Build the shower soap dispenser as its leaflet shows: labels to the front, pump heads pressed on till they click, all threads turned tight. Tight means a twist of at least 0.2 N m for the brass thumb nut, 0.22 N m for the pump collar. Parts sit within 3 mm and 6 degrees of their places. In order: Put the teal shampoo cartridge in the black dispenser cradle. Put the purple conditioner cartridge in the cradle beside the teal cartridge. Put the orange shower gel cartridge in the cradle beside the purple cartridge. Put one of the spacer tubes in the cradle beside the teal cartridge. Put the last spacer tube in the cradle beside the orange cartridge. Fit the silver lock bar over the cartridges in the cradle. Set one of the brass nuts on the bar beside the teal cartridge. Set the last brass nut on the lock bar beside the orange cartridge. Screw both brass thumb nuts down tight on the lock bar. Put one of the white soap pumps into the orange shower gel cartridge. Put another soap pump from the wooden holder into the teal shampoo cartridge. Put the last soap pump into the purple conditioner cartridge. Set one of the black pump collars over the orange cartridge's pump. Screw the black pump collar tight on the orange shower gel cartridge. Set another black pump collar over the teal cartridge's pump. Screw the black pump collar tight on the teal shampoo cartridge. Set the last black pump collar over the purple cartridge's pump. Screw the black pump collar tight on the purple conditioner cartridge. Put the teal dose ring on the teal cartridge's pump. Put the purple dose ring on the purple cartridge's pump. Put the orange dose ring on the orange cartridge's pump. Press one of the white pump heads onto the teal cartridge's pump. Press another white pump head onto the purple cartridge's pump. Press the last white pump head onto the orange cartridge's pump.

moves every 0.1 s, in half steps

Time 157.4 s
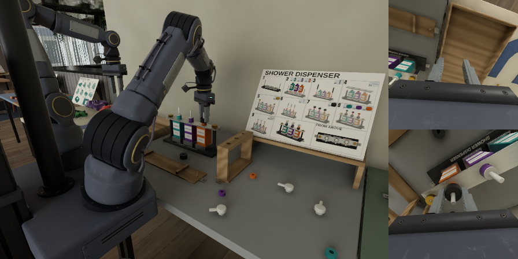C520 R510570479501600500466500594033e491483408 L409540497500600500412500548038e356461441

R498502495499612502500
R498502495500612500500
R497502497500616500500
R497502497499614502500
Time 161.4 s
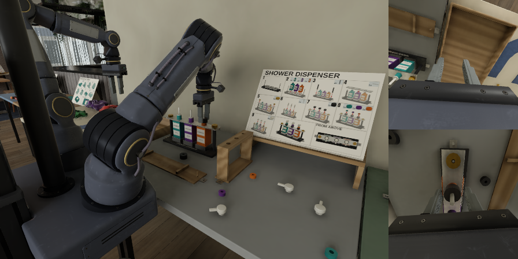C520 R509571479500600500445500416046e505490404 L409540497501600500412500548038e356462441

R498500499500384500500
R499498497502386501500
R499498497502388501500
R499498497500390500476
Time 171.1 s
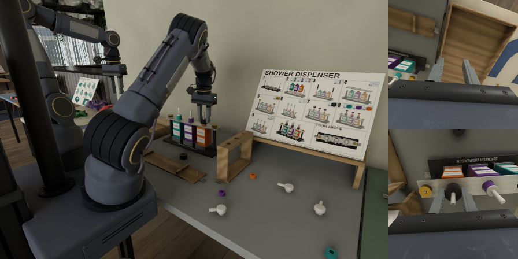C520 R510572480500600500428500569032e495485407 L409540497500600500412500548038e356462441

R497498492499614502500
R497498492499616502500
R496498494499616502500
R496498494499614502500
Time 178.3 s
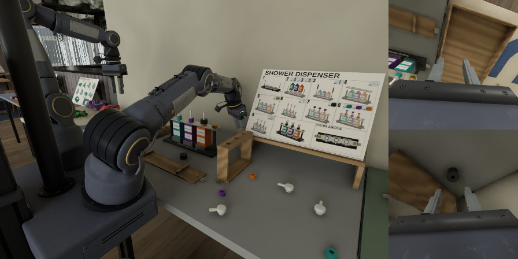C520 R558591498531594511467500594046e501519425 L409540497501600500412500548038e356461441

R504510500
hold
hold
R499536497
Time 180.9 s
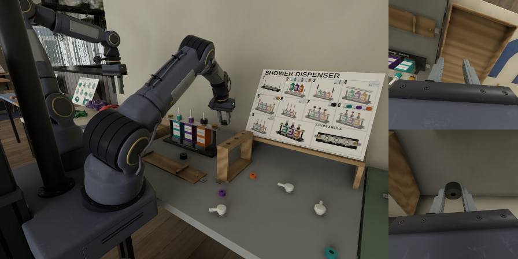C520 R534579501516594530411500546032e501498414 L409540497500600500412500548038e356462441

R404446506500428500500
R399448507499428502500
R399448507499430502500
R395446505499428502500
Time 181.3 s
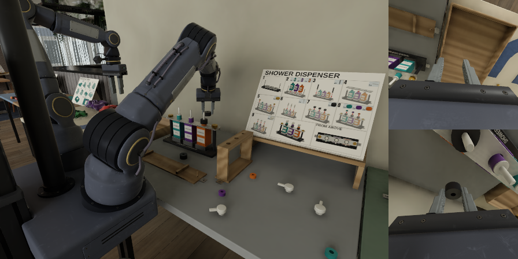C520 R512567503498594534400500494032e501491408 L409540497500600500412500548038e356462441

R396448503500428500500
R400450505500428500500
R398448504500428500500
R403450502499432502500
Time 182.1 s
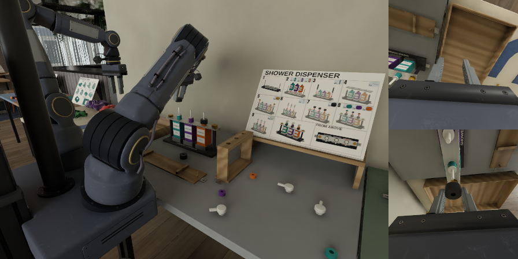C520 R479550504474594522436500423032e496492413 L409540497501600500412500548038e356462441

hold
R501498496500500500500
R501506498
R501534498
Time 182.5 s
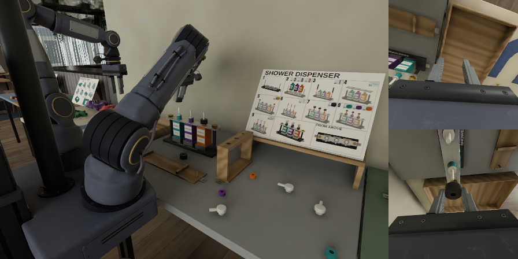C520 R479551504473594522437500423032e496492413 L409540497501600500412500548038e356462441

R499562497
R499554497
R499530497
R499518497
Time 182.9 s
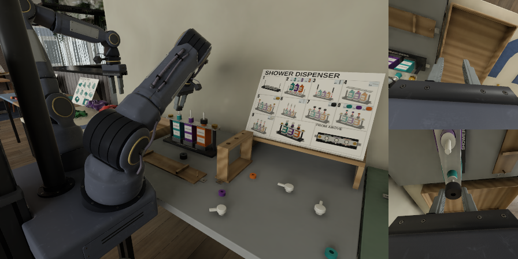C520 R479562505474594522436500423032e498495414 L409540497501600500412500548038e356462441

R501514498
R501508498
hold
hold
hold
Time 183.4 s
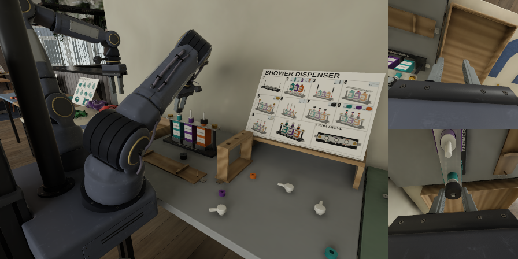C520 R479564505474594522436500423032e498495414 L409540497501600500412500548038e356462441

R499512497
R499526497
R499526497
R501518498
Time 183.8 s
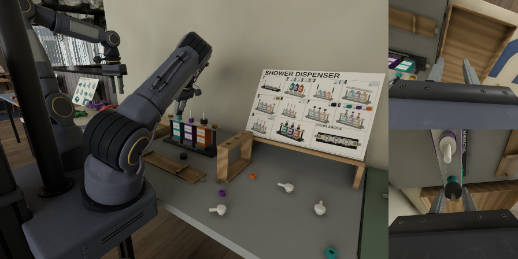C520 R479567505474594522436500423032e499497415 L409540497501600500412500548038e356462441

R501510498
R500504496
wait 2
R500500496500500500514
hold
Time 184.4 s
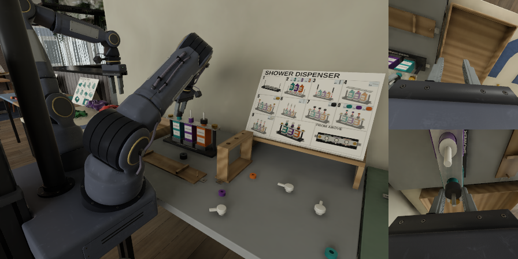C520 R479569505473594522436500423032e499497415 L409540497501600500412500548038e356462441

hold
R499500497
hold
hold
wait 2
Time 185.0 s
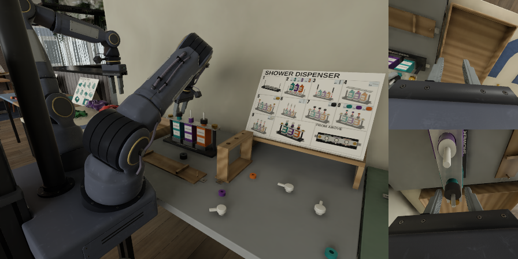C520 R479570505473594522436500423046e499497415 L409540497501600500412500548038e356462441

R501500496489486483500
R502500494478470468500
R501500498476466461500
R503500497480462462500
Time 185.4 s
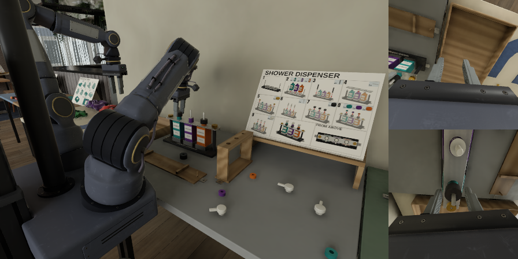C520 R479570504493600504454501411046e490500423 L409540497500600500412500548038e356462441

R501498496488444474500
R501498496497424490500
R501500496501414498500
R501498498500412500500
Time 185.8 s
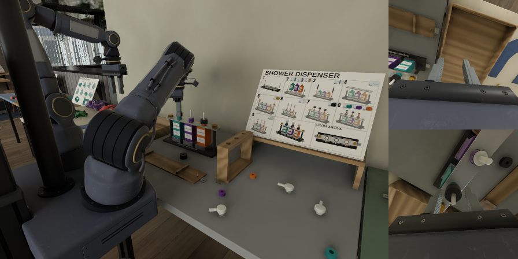C520 R479570504500600500501500400046e485502426 L409540497501600500412500548038e356462441

R499498497500414500500
R501498498500414500500
R501498496500414500500
R501500496502414501500
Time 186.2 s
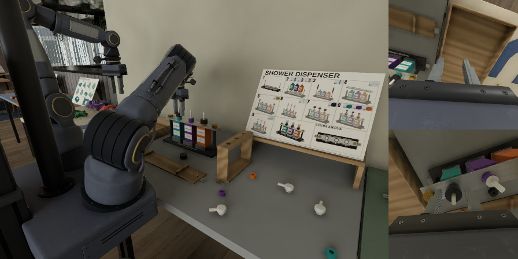C520 R479570504500600499568500426046e487504427 L409540497501600500412500548038e356462441

R499500497502412501500
R499498497500416500476e510514502
R501498498500428500500
R501498496500446500500
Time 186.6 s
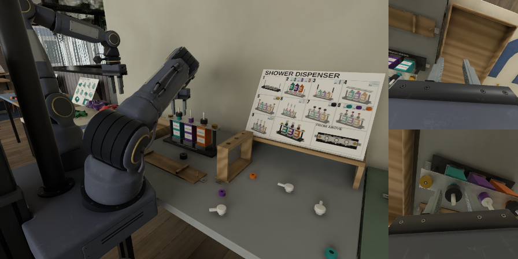C520 R480570504500600500597500476046e489506427 L409540497501600500412500548038e356462441

R499498497502472501500
R499498497502490501500
hold
R499498497500500500500
hold
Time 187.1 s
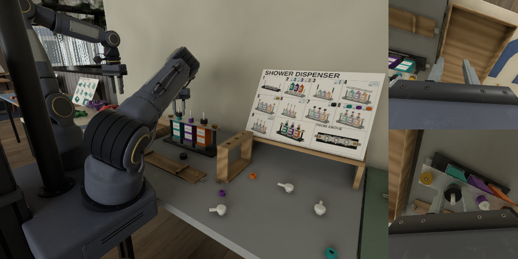C520 R479570504500600500599500484033e489506426 L409540497501600500412500548038e356462441

hold
R499498497500546500500
R499498497500592500500
R499498497500608500500
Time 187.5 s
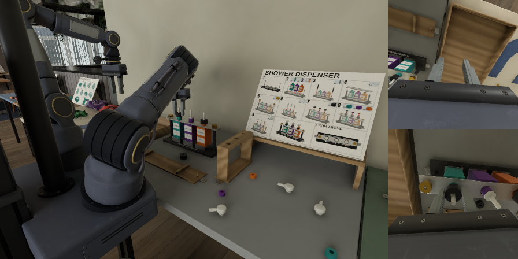C520 R480570504500600500588500452033e488505426 L409540497501600500412500548038e356462441

R499498497500612500500
R499498497500612500500
R499498497500610500500
R499498497500610500500
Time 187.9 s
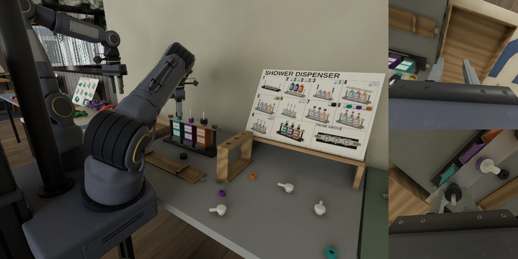C520 R480570504500600500514500401033e486503426 L409540497500600500412500548038e356462441

R499498497500610500500
R499498497500612500500e493498502
R499498497500612500500
R499498497500608500500
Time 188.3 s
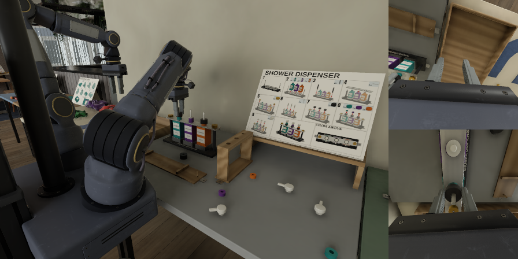C520 R480570504500600500436500423033e484501426 L409540497500600500412500548038e356462441

R499498497500608500500
R499498497500612500500
R499498497500610500500
R499498497500612500500
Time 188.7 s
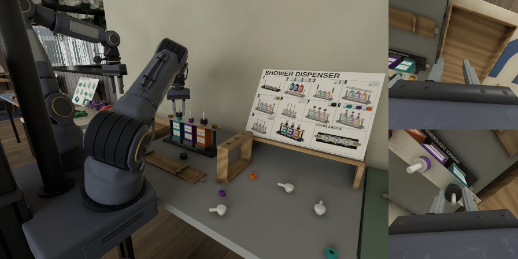C520 R479570504500600500401500485033e481499426 L409540497500600500412500548038e356462441

R499498497500612500500
R499498497500610500500
R499498497500612500500
R499498497500610500500
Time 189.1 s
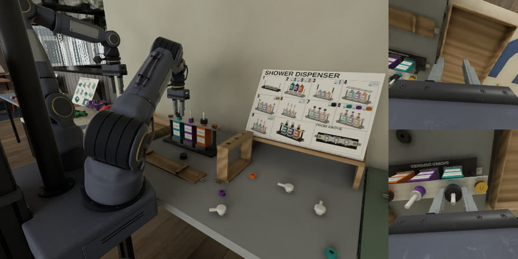C520 R479571504500600500430500572033e477498427 L409540497500600500412500548038e356462441

R499498497500610500500
R499498497500610500500
R499498497500610500500
R499498497500610500500
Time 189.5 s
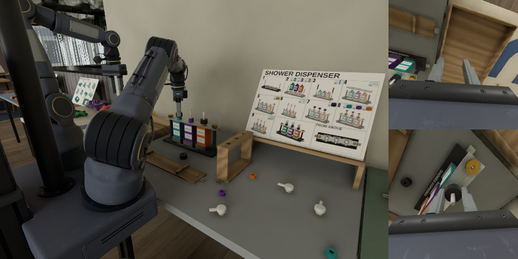C520 R479571504500600500505500600033e473497427 L409540497501600500412500548038e356462441

R499498497500612500500e490500503
R499498497500612500500
R499498497500610500500
R499498497500610500500
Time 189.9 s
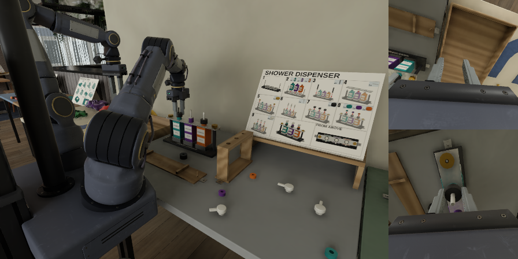C520 R479571504500600500578500563033e470496428 L409540497500600500412500548038e356461441

R499498497500608500513
R499498497500584500500
R499498497500560500500
R499498497500532500500
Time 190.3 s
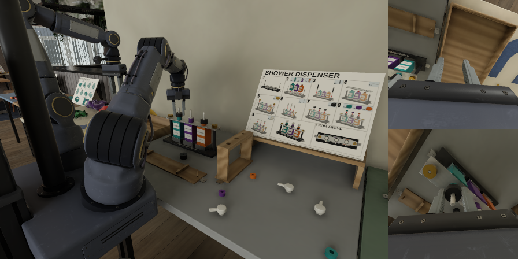C520 R479571504500600500599500511035e467496428 L409540497500600500412500548038e356461442

hold
hold
hold
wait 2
R501498496500454500500
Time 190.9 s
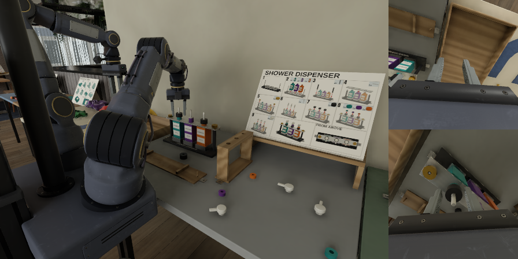C520 R479571504500600500600500510046e467496428 L409540497501600500412500548038e356461442

R501498496500406500500
R501498498502388501500
R499498497502386501500
R501498496500386500500
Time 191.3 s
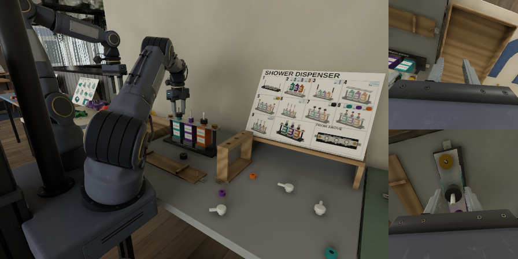C520 R479571504500600500564500577046e471496427 L409540497501600500412500548038e356461442

R501500496500386500500
R499500497500388500500
R499498497500388500500
R501498498500386500500
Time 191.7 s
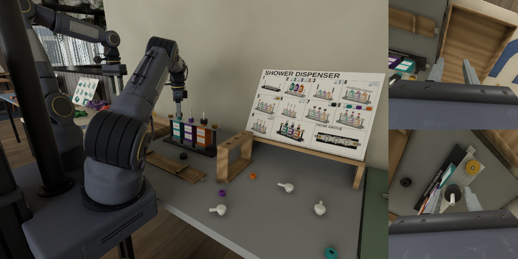C520 R479571504500600500495500600046e474497427 L409540497501600500412500548038e356461442

R501498496500388500500
R501498496500386500500
R499498497500388500500
R501498498502386501500
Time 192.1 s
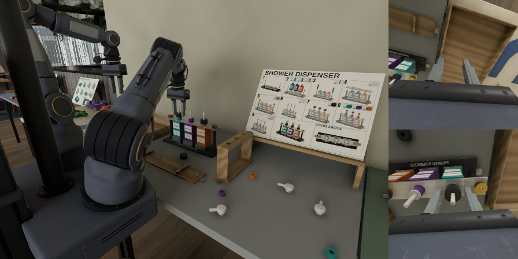C520 R479571504500600500415500553046e478498427 L409540497501600500412500548038e356461442

R501498496502386501500e524510498
R501498496500384500500
R501500496500386500500
R499500497500388500500
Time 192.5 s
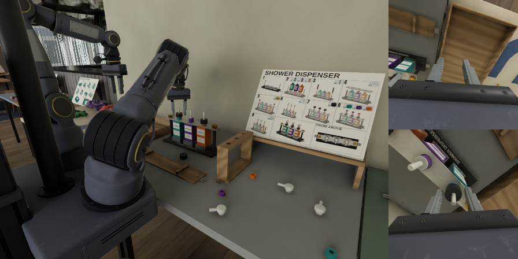C520 R479571504500600500405500470046e482500426 L409540497501600500412500548038e356462441

R499498497500388500500
R499498497500386500500
R501498498502388501500
R501498496502388501500
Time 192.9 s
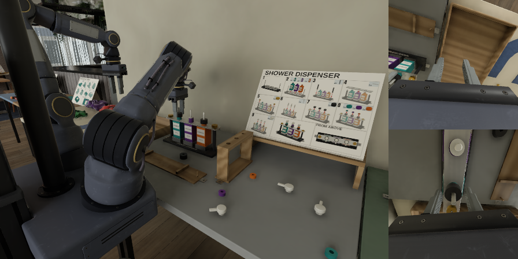C520 R479571504499600500459499409046e484502427 L409540497501600500412500548038e356462441

R501498496501384498500
R499498497501388498500
R499498497500386500500
R501500496500384500500
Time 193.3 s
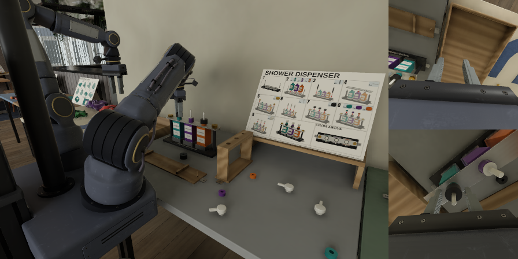C520 R479571504500600500543500410046e486504426 L409540497501600500412500548038e356462441

R501500498502390501476
R499498497500412500500
R500498496500440500500
R501498498500468500500
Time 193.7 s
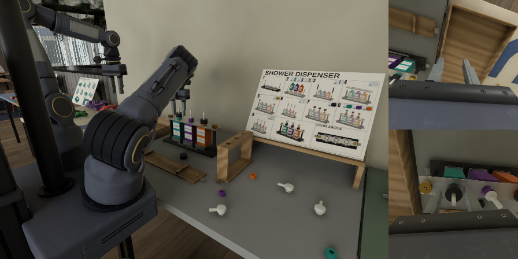C520 R479571504500600500589500455039e488505426 L409540497501600500412500548038e356462441

R501498498
hold
hold
hold
hold
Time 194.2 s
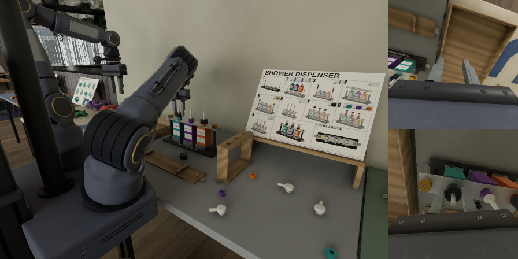C520 R479571504500600500591500459032e488505426 L409540497501600500412500548038e356462441

R500498500502548501500e502504501
R500498500502596501500
R500498500500614500500
R501498498500616500500
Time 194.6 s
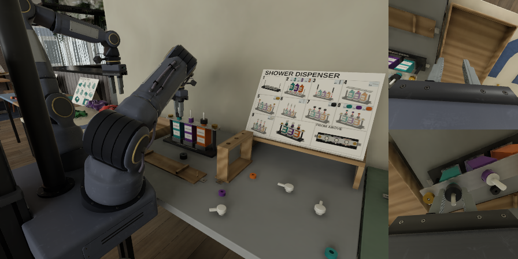C520 R479571504500600500547500412032e487505427 L409540497501600500412500548038e356462441

R501498498502616501500
R501498498500618500500
R501498498500614500500
R501498498500612500500
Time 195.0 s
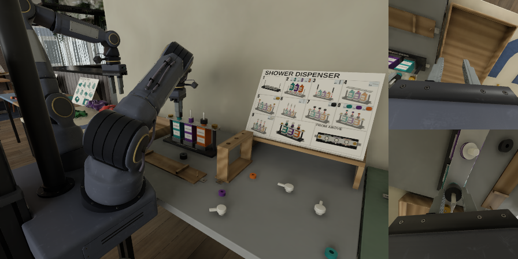C520 R479571504500600500463500407032e485502426 L409540497501600500412500548038e356462441

R501498498500614500500
R501498498500614500500
R499498497500614500500
R499498497500614500500
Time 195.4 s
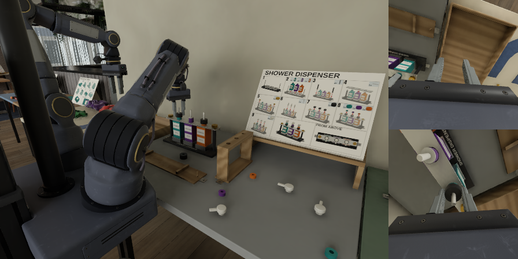C520 R479571504500600500409500457032e482500426 L409540497501600500412500548038e356462441

R499498497500614500500e490498503
R499498497500614500500
R499498497500612500500
R499498497500612500500
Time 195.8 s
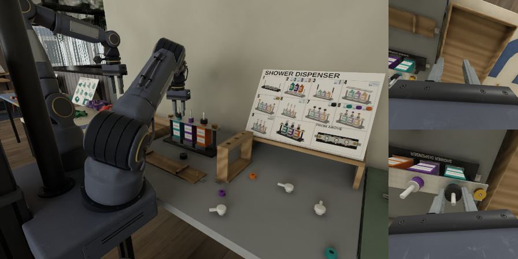C520 R480571504500600500413500549032e479499427 L409540497501600500412500548038e356462441

R499498497500612500500
R499498497500616500500
R499498497500616500500
R499498497500614500500
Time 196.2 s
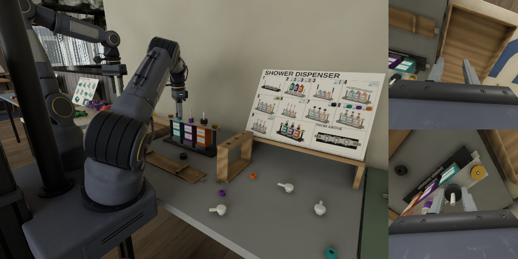C520 R480571504500600500481500598032e475498427 L409540497501600500412500548038e356462441

R499498497499612502500
R499498497499614502500
R499498497500614500500
R498498499500612500500
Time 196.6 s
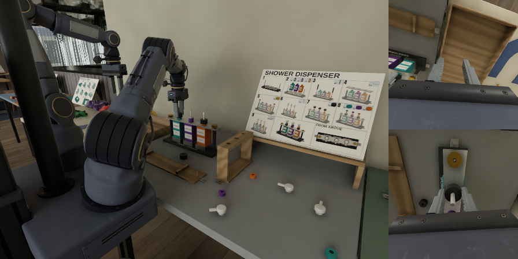C520 R480571504500600500552500585032e471497427 L409540497501600500412500548038e356462441

R498498499500616500500
R498498499500610500514
R498498499500586500500
R498498499500560500500
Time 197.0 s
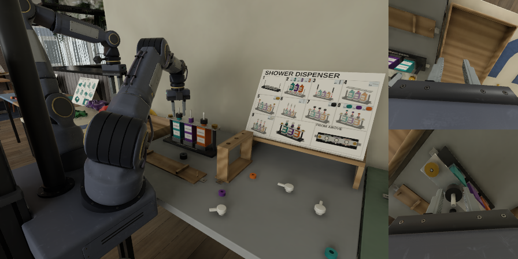C520 R479571504500600500598500518045e467497428 L409540497501600500412500548038e356462441

R501500496500532500500
hold
R501498496
hold
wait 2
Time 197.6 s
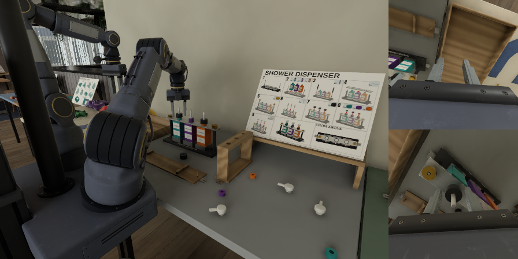C520 R479572504500600500600500510046e466497428 L409540497501600500412500548038e356462441

R501498496500452500500
R501498496500404500500e524502498
R501498498500386500500
R499498497500388500500
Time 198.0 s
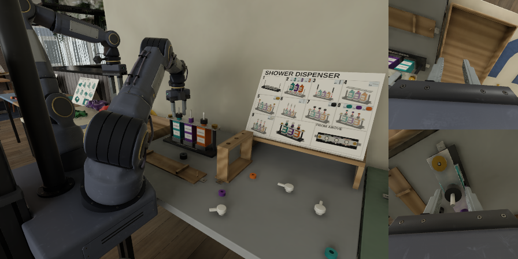C520 R479571504500600500579500562046e470497428 L409540497501600500412500548038e356462441

R499498497499388502500
R501498496499388502500
R501500496502388501500
R500498496502388501500
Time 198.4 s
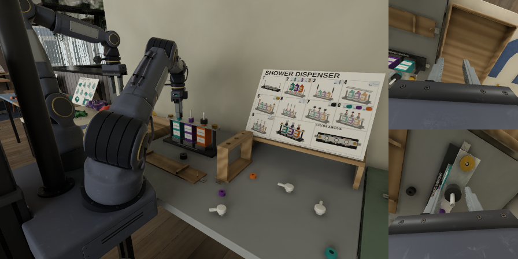C520 R480572504500600500505500600046e474497427 L409540497501600500412500548038e356462441

R499498497500388500500
R501498498500388500500
R501498498500388500500
R500498496500388500500
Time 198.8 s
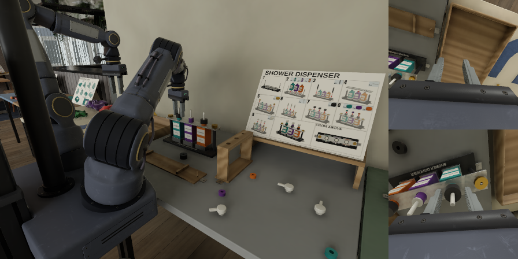C520 R479571504500600500436500577046e477498427 L409540497501600500412500548038e356462441

R500500496500386500500
R499498497500388500500
R501498498500386500500
R501500496500386500500
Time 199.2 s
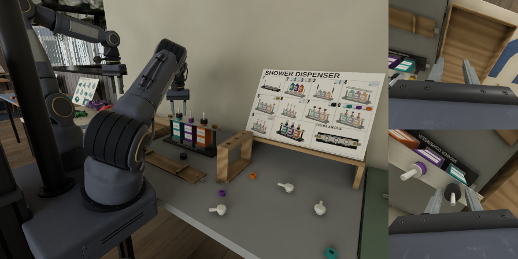C520 R479571504500600500400500501046e480500427 L409540497501600500412500548038e356462441

R501500496502388501500
R499498497502388501500
R499498497500388500500e519516501
R499498497500388500500
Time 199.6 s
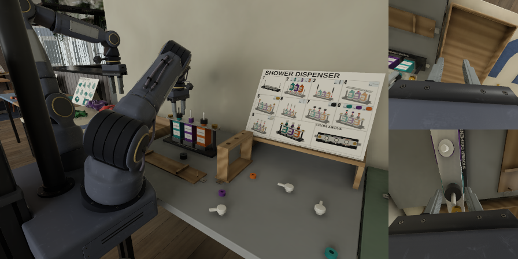C520 R479571504500600500433500426046e484502427 L409540497501600500412500548038e356462441

R503498497500386500500
R501498498500384500500
R499498497502386501500
R499498497502388501500
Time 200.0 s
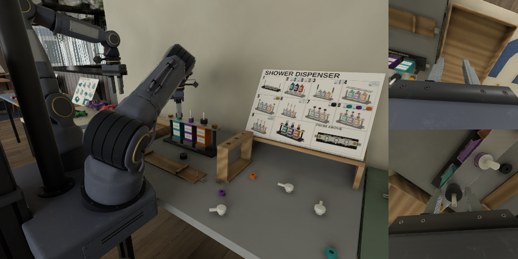C520 R479571504500600500522500402046e487504427 L409540497501600500412500548038e356462441

R501498496502386501500
R499500497500390500475
R501500498501412498500
R501498498500440500500
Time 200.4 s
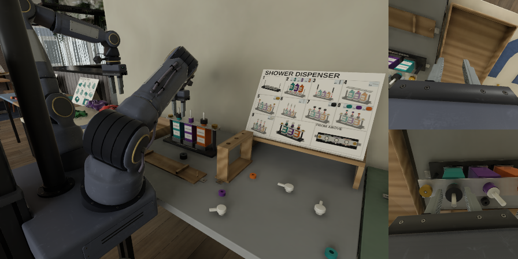C520 R479572504500600499581500441043e488506427 L409540497501600500412500548038e356462441

R501496496502470501500
R499496497502490501500
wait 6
R499494497
hold
hold
